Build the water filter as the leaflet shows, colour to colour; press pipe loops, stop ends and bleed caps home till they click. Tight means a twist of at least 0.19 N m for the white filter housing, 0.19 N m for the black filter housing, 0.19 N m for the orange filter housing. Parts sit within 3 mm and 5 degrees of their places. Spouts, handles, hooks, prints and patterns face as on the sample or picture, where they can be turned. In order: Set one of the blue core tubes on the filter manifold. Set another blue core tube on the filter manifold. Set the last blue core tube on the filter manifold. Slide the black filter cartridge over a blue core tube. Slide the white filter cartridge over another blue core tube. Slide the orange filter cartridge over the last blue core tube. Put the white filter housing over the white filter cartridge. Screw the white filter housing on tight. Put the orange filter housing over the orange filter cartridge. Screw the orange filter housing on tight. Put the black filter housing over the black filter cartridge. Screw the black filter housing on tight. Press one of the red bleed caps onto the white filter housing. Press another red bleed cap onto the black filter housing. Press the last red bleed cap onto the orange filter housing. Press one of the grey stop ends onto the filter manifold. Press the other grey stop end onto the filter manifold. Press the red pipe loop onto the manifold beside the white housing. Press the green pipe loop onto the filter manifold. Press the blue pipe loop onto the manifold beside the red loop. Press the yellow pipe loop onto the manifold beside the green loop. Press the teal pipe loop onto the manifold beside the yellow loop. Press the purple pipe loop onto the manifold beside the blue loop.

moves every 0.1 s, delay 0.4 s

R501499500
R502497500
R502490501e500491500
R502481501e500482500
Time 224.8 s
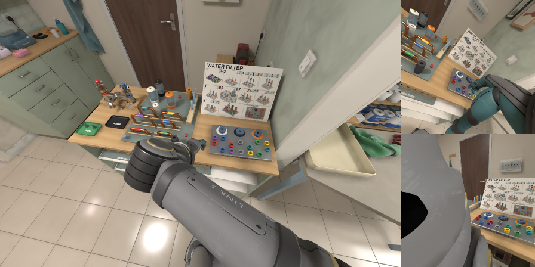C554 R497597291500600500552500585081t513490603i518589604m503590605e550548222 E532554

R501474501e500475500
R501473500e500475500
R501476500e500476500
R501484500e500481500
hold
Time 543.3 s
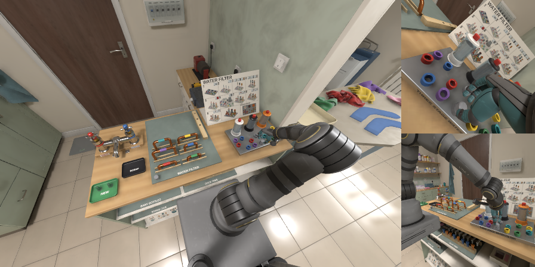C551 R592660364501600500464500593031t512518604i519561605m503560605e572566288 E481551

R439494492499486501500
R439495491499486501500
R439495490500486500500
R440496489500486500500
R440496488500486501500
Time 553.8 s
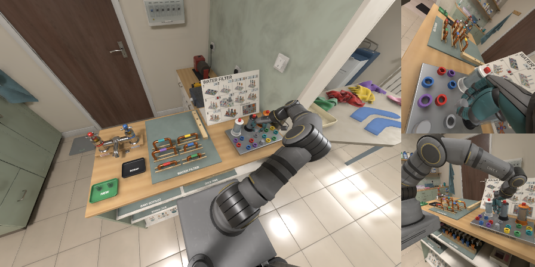C551 R587654376500600499408500540014t513523604i518551606m503550604e578584304 E481551

hold
hold
R499501501500500501500
R498504501
R498506501
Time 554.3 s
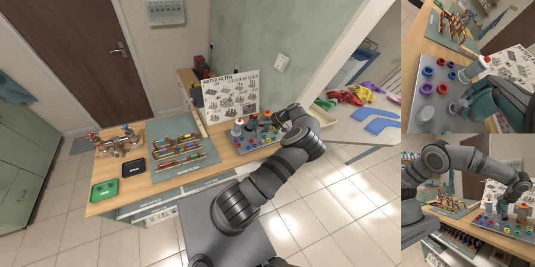C551 R589657378500600500410500543014t513523604i518551606m503550604e579586305 E481551

R498506501500500501500
R499506500
R500506500
R500506500
R500505501
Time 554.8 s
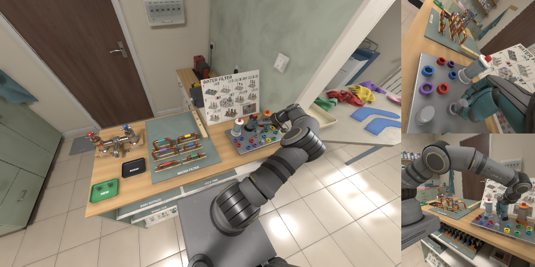C551 R589659378499600500410499543014t513523604i518551606m503550604e579587305 E481551

R499504501
R499502500
hold
hold
hold
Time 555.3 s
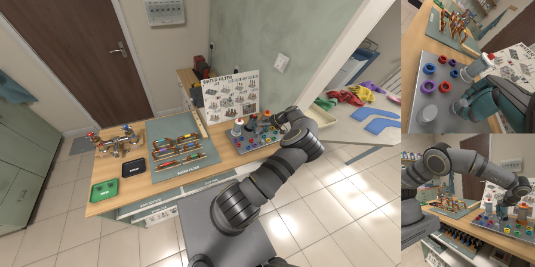C551 R589661378498600500410499543014t513523604i518551606m503550604e579588305 E481551

Rt504526490i499481491m501491496
R500502500t506538481i498473485m501487493
R500503500t506539480
R500504500t505539479
R499507500
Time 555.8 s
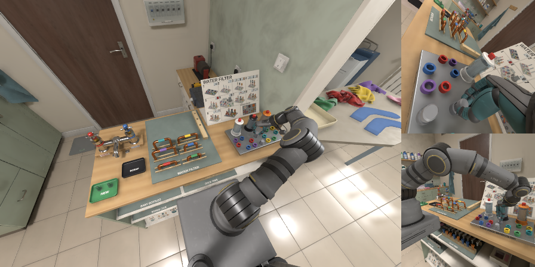C551 R589661378499600500410499543014t513523604i518550606m503550604e579588305 E481551

R499510500
R499512500
R500512500
R499514499
R500516499
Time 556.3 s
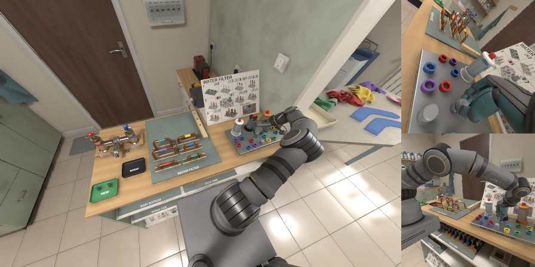C551 R589663378499600500410499543013t514524604i518549605m505550604e580588306 E481551

Rt504539479m499488495
R500512500
hold
hold
hold
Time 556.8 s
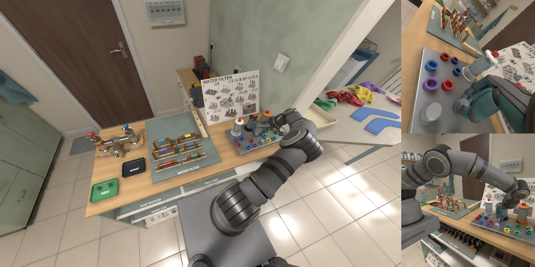C551 R589664378499600501410498543013t513524604i518549605m505550604e580589306 E481551

hold
Re493499508
Re486496514
Re482495518
R499511501e482497518
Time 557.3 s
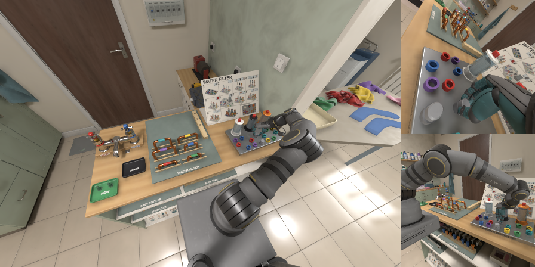C551 R589664378499600501410498543012t511524604i519549605m502550604e580589306 E481551

Re482499519
Re481501519
Re480504519
Re480506519
Re480509520
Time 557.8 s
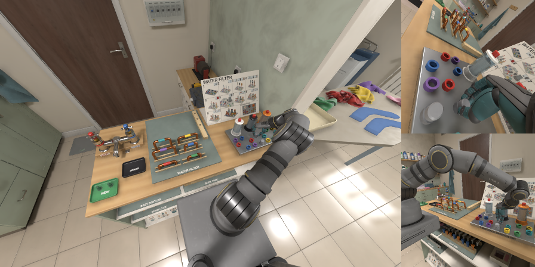C551 R589664378499600501410498543012t511524604i519548605m502550604e573586313 E481551

R500511501e480511519
R500510501t504529488i498482492m502491497e482512517
R500506501t501509498i499494498m501497499e488508511
R500503501t500499500i500501500m500501500
R500501501t500499500m499501500
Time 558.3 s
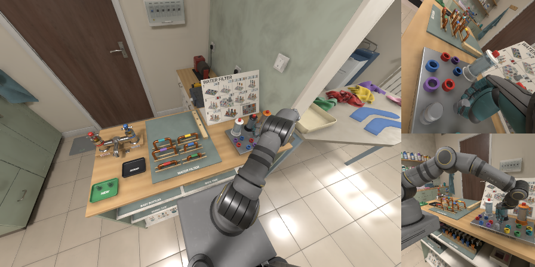C551 R589664378499600501410498543012t511524604i519549605m502550604e563587321 E481551

R500499500t500499500i500501500m499502500
R500498500t500499500i500502500m499503500
R499495500t500496500i500507500m500507500
R499485500t501493500i500512500m501509501
R496473499t501495500i499509500m501508501
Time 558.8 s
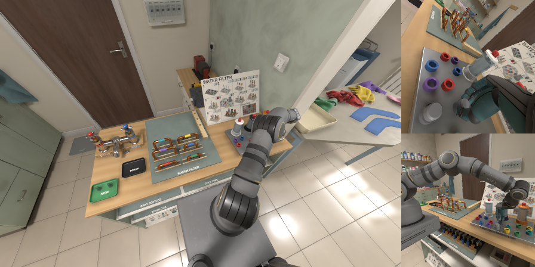C551 R589664378498600500410499543017t512521604i519551605m502551604e560588322 E481551

R486462495t501498500m501505501
R473458490
R461460486m501501500
R454465483
R450471481500501500500e464459472
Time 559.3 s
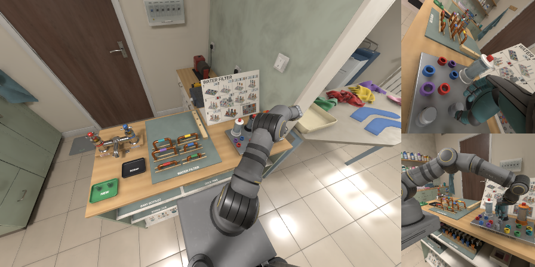C551 R588658377499600500410499543033t512516604i518562605m502560605e559585321 E481551

R447475480500503500500
R446479479499506500500
R445481479499509501500
R445484479499510501500
R444486479500511501500
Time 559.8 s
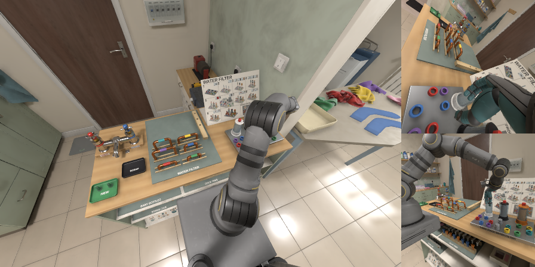C551 R569641370499600501410499543033t513516604i518562605m503562605e546566312 E481551

R444488479500510500500
R444490479500510500500
R444492479499510500500
R443493479499511500500
R443495479499511500500
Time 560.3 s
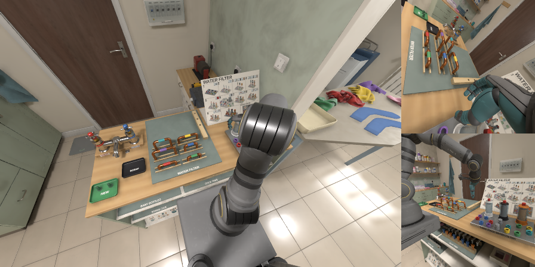C551 R542633359499600501418499558033t513516604i518562605m503562605e534550284 E481551

R443496479500510501500
R443499479500510501500
R443501479500511500500
R443503479500511500500
R444505479500511501500
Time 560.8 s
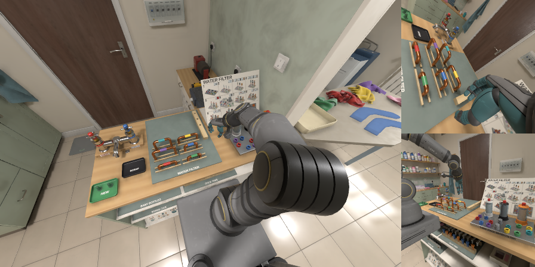C551 R518630350500600500428500570033t513516604i518562605m503562605e536548266 E481551

R444508479499511501500
R444511479499511501500
R445515480499510501500
R446520481500510501500
R450526482500510501500
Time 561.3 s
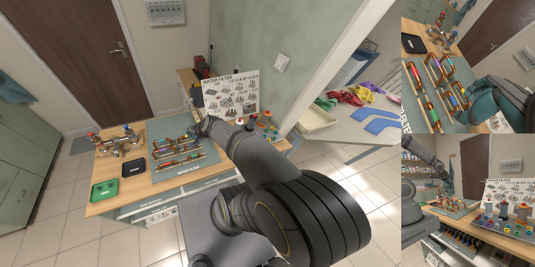C551 R492631339500600501441499581033t513516604i518562605m503562605e535550254 E481551

R455531483500510501500
R464536486499509501500
R473540489499508501500
R484538493499507501500
R492531496499505500500
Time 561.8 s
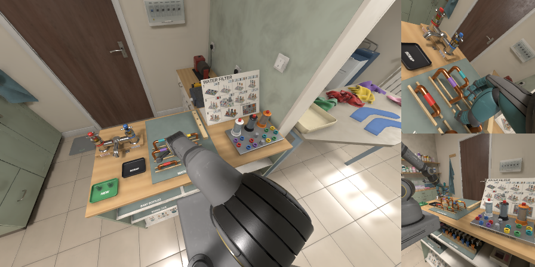C551 R466641330501600501457499590033t513516604i518562605m503562605e517552252 E481551

R498518499499503500500
R500508500
hold
hold
hold
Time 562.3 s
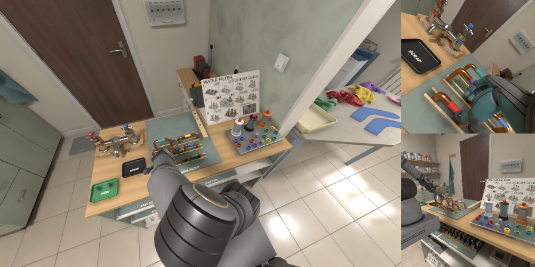C551 R459656326500600500466500594033t513516604i518562605m503562605e503557252 E481551

R501504501
R501508501
R501511502
R501511501
R501510501
R501509501
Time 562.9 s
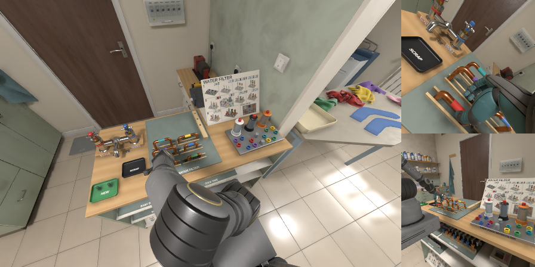C551 R458658326500600500467500594033t513516604i518562605m503562605e500559253 E481551

R501506501
hold
hold
hold
Rt500505500i500495500m500495500
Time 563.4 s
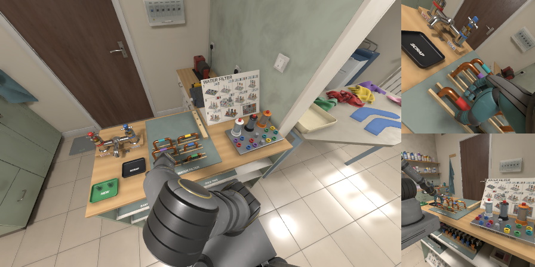C551 R459662326500600500467500594033t513516604i518562605m503562605e497560254 E481551

hold
Ri500495500m500495500
Rt500504500i500495500m500495500
Ri500495500m500495500
Rt500503500i500495500m500495500
Rt500504500i500495500m500495500
Ri500495500m500495500
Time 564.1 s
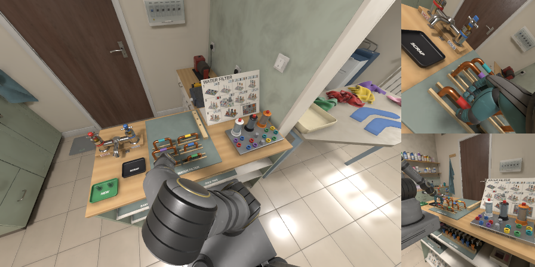C551 R459663326500600500467500594024t513521604i518557605m503557605e497560255 E481551

Rt500504500i500495500m500495500
Rt500499500i500495500m500499500
Rt500503499i500498499m500499499
R501500501t501508498i500496498m500498499
Rt501514496i500494497m500497498
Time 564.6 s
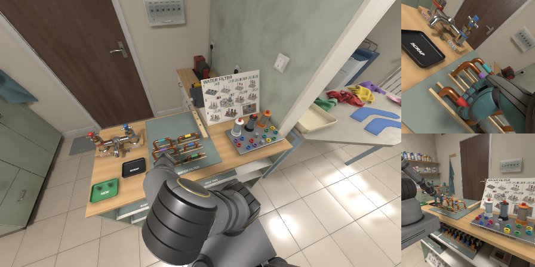C551 R459663326500600500467500594013t513525604i518550606m503550606e497560255 E481551

hold
Ri499493497m500495498
Ri499492497
hold
hold
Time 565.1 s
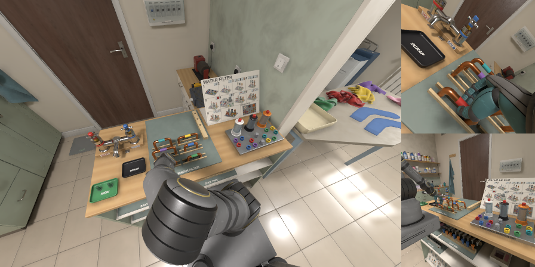C551 R459663326500600500467500594010t513526604i518549605m503549605e497560255 E481551

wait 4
R501499501
R501497501
R501491501
R503482502
R511474509500499501500
R524470519
R536472529
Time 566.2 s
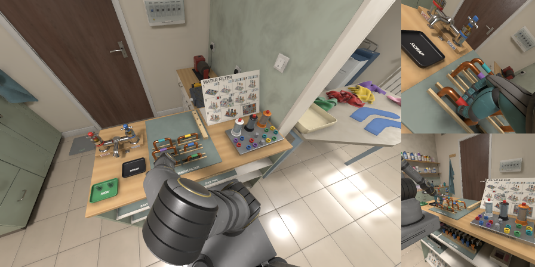C551 R459662326500600500467500594010t513526604i518548605m503549605e497560255 E481551

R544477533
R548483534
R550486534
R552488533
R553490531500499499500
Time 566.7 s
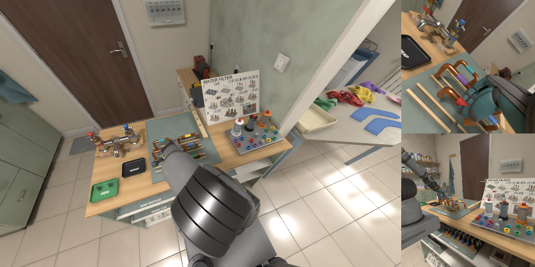C551 R470650335499600500466500594010t513526604i518548605m503549605e511552259 E481551

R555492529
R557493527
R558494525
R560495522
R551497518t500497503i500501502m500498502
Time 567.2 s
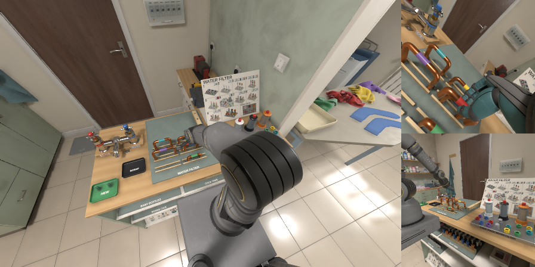C551 R492645350500600499464501593000t513533602i517544603m503546604e526548270 E481551

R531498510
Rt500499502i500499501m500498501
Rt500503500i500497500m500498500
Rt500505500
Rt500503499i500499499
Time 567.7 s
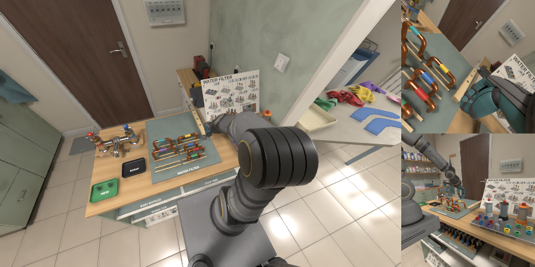C551 R515643359499600499464500593000t513532604i517544605m503543605e531548273 E481551

Rt500501500i500501500m500501500
Rt500494499i500507500m500508500
Rt500488500i500513500m500515500
Rt500486500i500514500m500516500
hold
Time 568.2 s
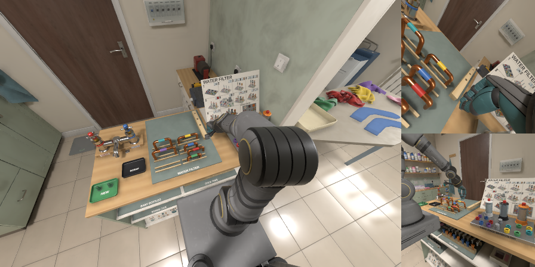C551 R516642359500600500465500594000t513534604i517543605m503542605e531548273 E481551

hold
hold
hold
hold
hold
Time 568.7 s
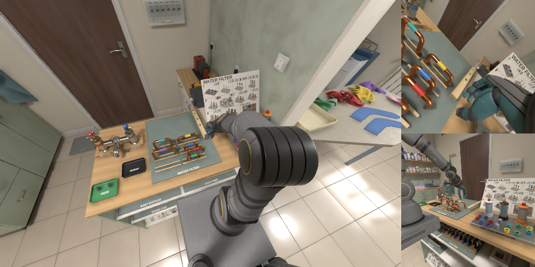C551 R516642359500600500465500594026t513520604i517558605m503559605e531548273 E481551

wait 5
R498501499498500504500t500499500i500501500m500501500
R496503498497500508500
R494504497495501513500
R492504496494501516500
R491504495494501518500
R491505495494501519500
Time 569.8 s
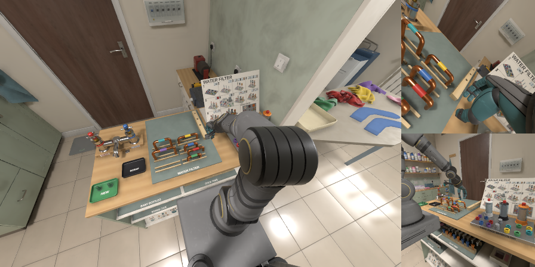C551 R515643358496600498465501594028t513519604i517559605m503560605e531548274 E481551

R491505495494501519500
R491505496494501519500
R492504496494500517500
R492504496495500515500
R494503497496500512500
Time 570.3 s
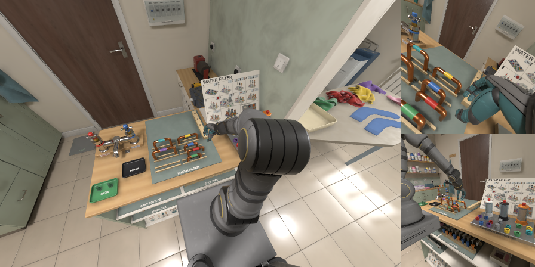C551 R510645355469594489466500594029t513519604i517560605m503560605e532549280 E481551

R496503498497501510500
R498502499
hold
hold
hold
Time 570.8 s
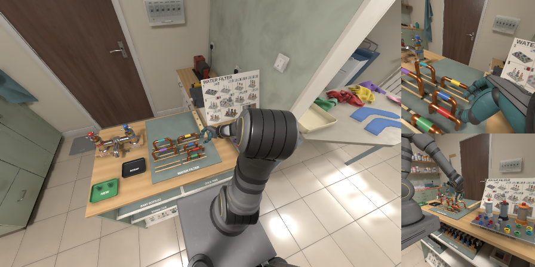C551 R506646353448584482467500594029t513519604i517560605m503560605e532550287 E481551

R500505500499500500500
R500509499
R500512499499499499500
R500512500
R500512501
R500512501
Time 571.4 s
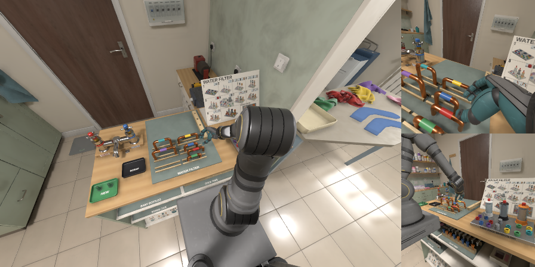C551 R506648353447583481467500594029t513519604i517560605m503560605e533551288 E481551

R500512501
R500512500
R500512500
R500512500
R500511501
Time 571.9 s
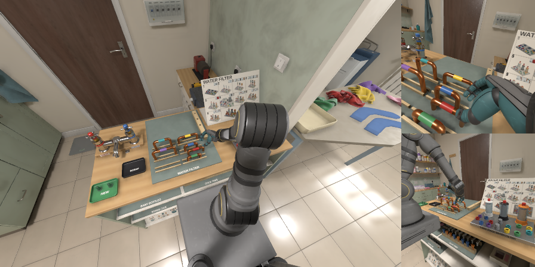C551 R505653353448583480466501594029t513519604i517560605m503560605e533552293 E481551

R500511501
R500511501
R500512500
R500511500
R500510500
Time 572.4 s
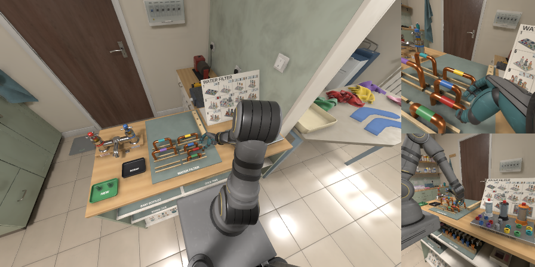C551 R505659353448583480466501594029t513519604i517560605m503560605e533554298 E481551

R501507501
hold
hold
hold
Rt500503500i500497500m500497500
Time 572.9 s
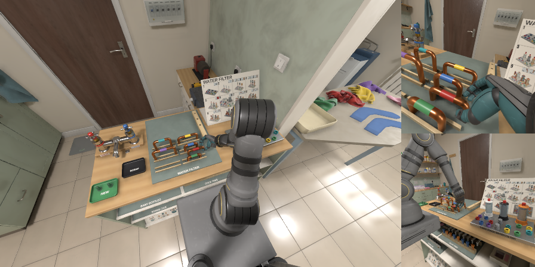C551 R505664353448583480466501594029t513519604i517560605m503560605e533557303 E481551

Rt500505500i500495500m500495500
Rm500495500
Rt500504500i500495500m500495500
Rt500504500i500495500m500495500
Ri500495500m500495500
Rt500503500i500495500m500495500
Rt500504500i500494500m500495500
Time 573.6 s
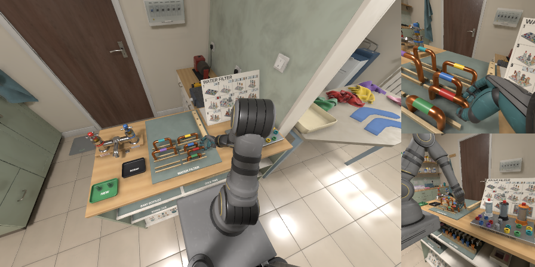C551 R506664353448583481466501594021t513522604i517556605m503556605e533558303 E481551

Rt500499500i500500499m500495500
Rt500505499i500496499m500499499
Rt501514496i500492497m500497498
Rt502522492i499487495m500495497
Rt502522491i499486494m501494497
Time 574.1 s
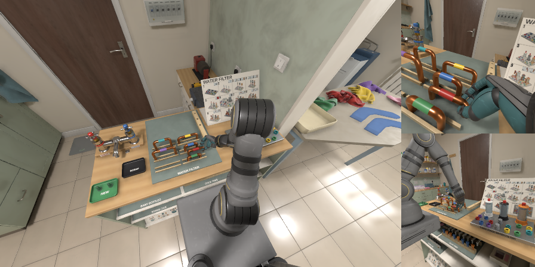C551 R506664353448583481466501594012t513525605i518550606m503549606e533557303 E481551

Rt502522492i499485494m501492497
Rt502521492
hold
hold
R499487500
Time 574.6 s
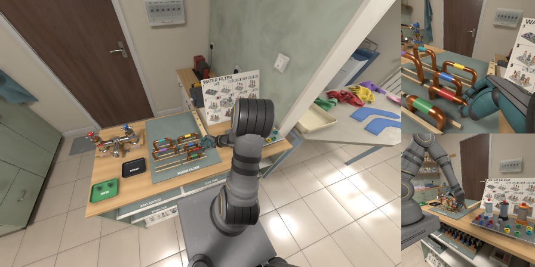C551 R506664353448583481466501594008t513528604i517549605m503549605e533557303 E481551

R499472500
R500453500
R503445501
R514447503500500501500
R528456506
R545472510
